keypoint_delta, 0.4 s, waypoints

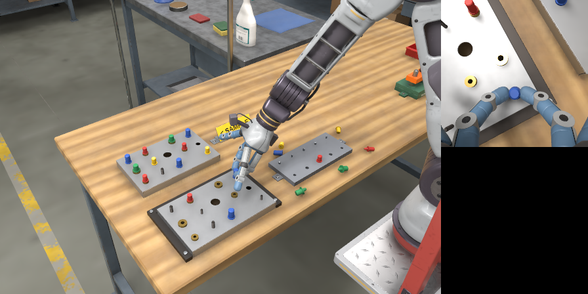R 17 694 794, -55 83 -12, -17 3 98, 126, tips 18 -104 128, 18 105 127, -18 13 147, -18 -14 148. Camera 757, -1 62 78, 100 2 0

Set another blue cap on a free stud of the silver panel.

R500500500t500500500i500501499m500505500r500495499
